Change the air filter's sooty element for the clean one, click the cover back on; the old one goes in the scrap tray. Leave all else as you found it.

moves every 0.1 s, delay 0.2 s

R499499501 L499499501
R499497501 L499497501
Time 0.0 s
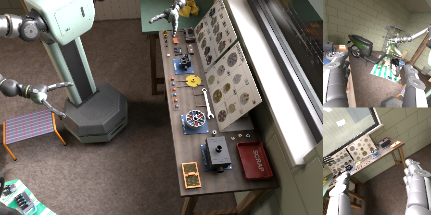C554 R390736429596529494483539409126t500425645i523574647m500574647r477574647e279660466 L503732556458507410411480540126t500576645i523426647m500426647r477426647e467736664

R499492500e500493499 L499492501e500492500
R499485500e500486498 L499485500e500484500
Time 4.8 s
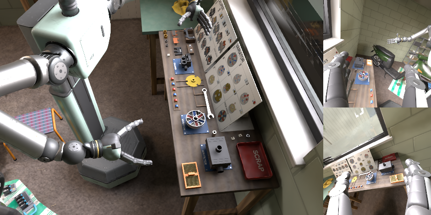C554 R485705356591529530518539409126t500425645i523574647m500574647r477574647e366629351 L541701515495507400402479504126t500576645i523426647m500426647r477426647e468706605

B535442528
B535443527
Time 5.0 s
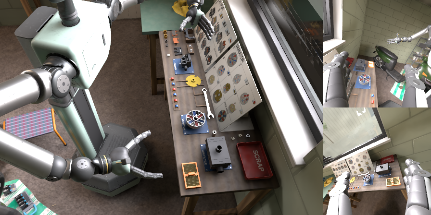C554 R493705344589529534522539410126t500425645i523574647m500574647r477574647e375629335 L542701506499507400402479500126t500576645i523426647m500426647r477426647e465706592

R499499501 B533446526
B530450524
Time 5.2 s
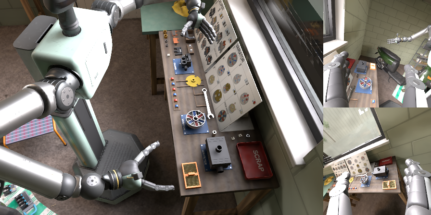C554 R502705334588529538526539411126t500425645i523574647m500574647r477574647e384629319 L544701497503507400402480495126t500576645i523426647m500426647r477426647e463706580

B528453522
B525458520
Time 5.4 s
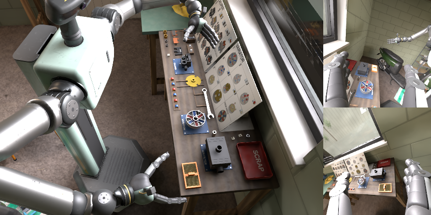C554 R510705324586529542529539413126t500425645i523574647m500574647r477574647e393629305 L546701489507507401403479492126t500576645i523426647m500426647r477426647e462706569

B521464517
B518469515
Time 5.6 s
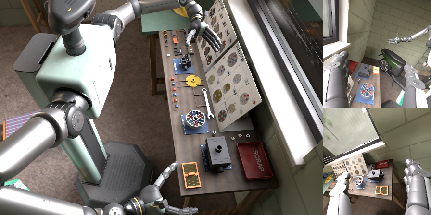C554 R518705316585529545532539414126t500425645i523574647m500574647r477574647e402629293 L548701482510507401403479488126t500576645i523426647m500426647r477426647e461706559

B515475512
B511481509
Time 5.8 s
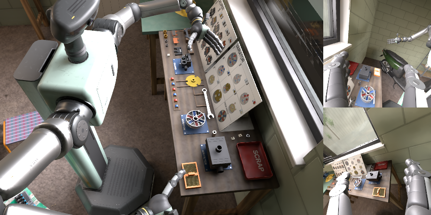C554 R523705310584529547534539414126t500425645i523574647m500574647r477574647e409629283 L550701477513507401403479486126t500576645i523426647m500426647r477426647e461706551

B507488506
B503494503
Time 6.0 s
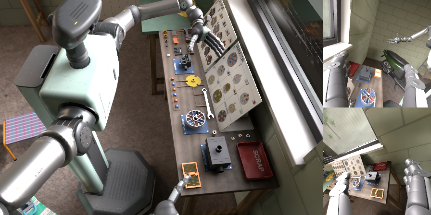C554 R527705307583529548536539415126t500425645i523574647m500574647r477574647e414629277 L551701474515507401403479484126t500576645i523426647m500426647r477426647e461706546

hold
hold
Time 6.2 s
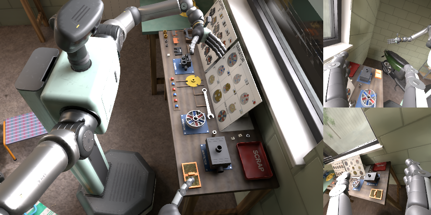C554 R529705305582529549537539415126t500425645i523574647m500574647r477574647e416629274 L551701473515507401404479483126t500576645i523426647m500426647r477426647e461706543

hold
hold
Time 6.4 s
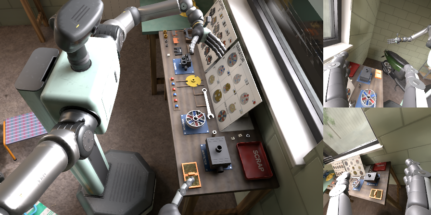C554 R529705306582529549537539415126t500425645i523574647m500574647r477574647e417629273 L551701473515507401404479483126t500576645i523426647m500426647r477426647e461706543

hold
hold
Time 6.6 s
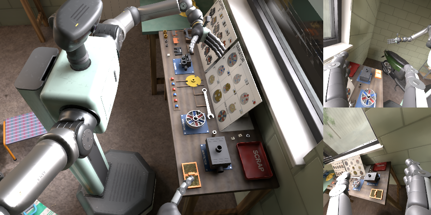C554 R529705306582529549537538415126t500425645i523574647m500574647r477574647e417629273 L551701474515507401404480484126t500576645i523426647m500426647r477426647e461706543

hold
hold
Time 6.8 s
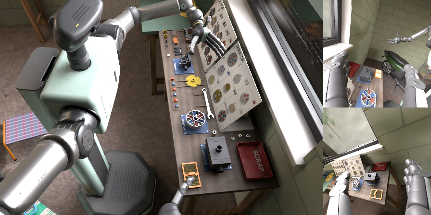C554 R529705306582529549536539415126t500425645i523574647m500574647r477574647e417629273 L551701473515507401404479484126t500576645i523426647m500426647r477426647e461706543

hold
hold
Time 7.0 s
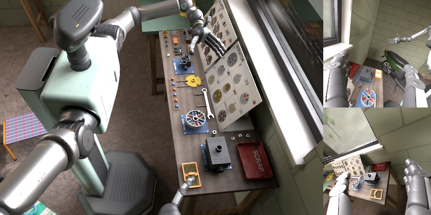C554 R529705306582529549536539415126t500425645i523574647m500574647r477574647e417629273 L551701473515507401404479484126t500576645i523426647m500426647r477426647e461706543

Li500497499r500497499
Li500488494r500488494
Li500486493r500486493
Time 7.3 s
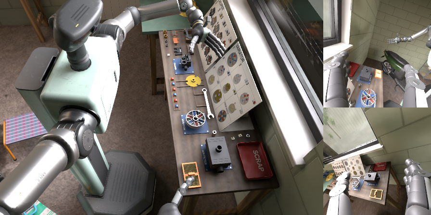C554 R529705306582529549537538415126t500425645i523574647m500574647r477574647e417629273 L551701473515507401404479484126t500576645i523426647m500426647r477426647e461706543

Li500481489r500481489
Li500486491r500486491
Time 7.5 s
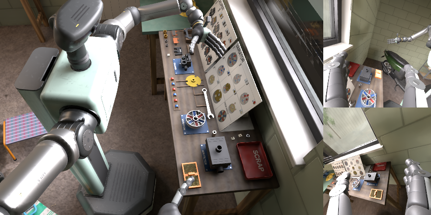C554 R529705306582529549537539415126t500425645i523574647m500574647r477574647e417629273 L551701473515507401404479484126t500576645i523422645m500426647r477422645e461706543

Li500487490r500487490
Li500492493r500492493
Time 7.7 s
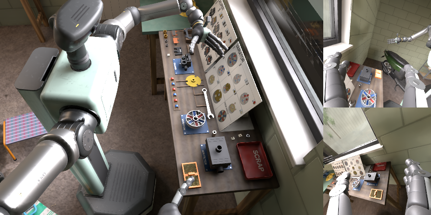C554 R529705306582529549537539415126t500425645i523574647m500574647r477574647e417629273 L551701473515507401404479483126t500576645i523411639m500426647r477411639e461706543

hold
hold
